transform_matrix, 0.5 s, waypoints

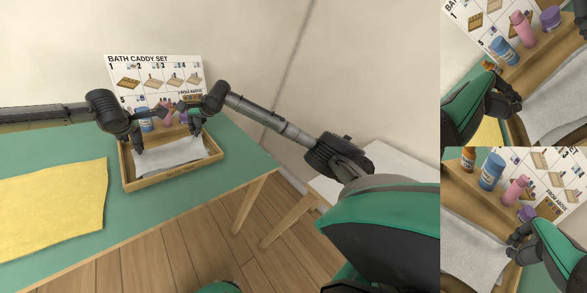R 611 -233 71, 0 0 -100, 100 7 0, 3, tips 17 37 123, 24 55 126, 7 55 125, -10 43 56, -22 42 51. L 607 -27 68, 0 0 -100, -99 10 0, 1, tips 15 -33 126, 23 -48 125, 6 -50 125, -10 -43 56, -22 -42 51. Base. Head -31 31. Camera 171 -46 425, 61 -44 -66, -50 -86 11
right matrix: -0.071 0.997 0.000 0.611 0.997 0.071 0.001 -0.233 0.001 0.000 -1.000 0.071; gripper: 0.003; thumb: 0.017 0.037 0.123; index: 0.024 0.055 0.126; middle: 0.007 0.055 0.125; ring: -0.010 0.043 0.056; little: -0.022 0.042 0.051
left matrix: -0.103 -0.995 -0.003 0.607 -0.995 0.103 0.000 -0.027 0.000 0.003 -1.000 0.068; gripper: 0.001; thumb: 0.015 -0.033 0.126; index: 0.023 -0.048 0.125; middle: 0.006 -0.050 0.125; ring: -0.010 -0.043 0.056; little: -0.022 -0.042 0.051
base: 0.000 0.000 0.000
head: -0.536 0.538

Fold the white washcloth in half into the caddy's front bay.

right matrix: -0.070 0.998 0.006 0.643 0.998 0.070 0.001 -0.234 0.001 0.006 -1.000 0.037; gripper: 0.000; thumb: 0.017 0.052 0.118; index: 0.021 0.044 0.122; middle: 0.006 0.048 0.121; ring: -0.011 0.042 0.056; little: -0.021 0.042 0.051
left matrix: -0.105 -0.994 0.003 0.640 -0.994 0.105 -0.001 -0.027 0.001 -0.003 -1.000 0.033; gripper: 0.000; thumb: 0.017 -0.057 0.117; index: 0.021 -0.040 0.121; middle: 0.005 -0.043 0.121; little: -0.021 -0.042 0.051
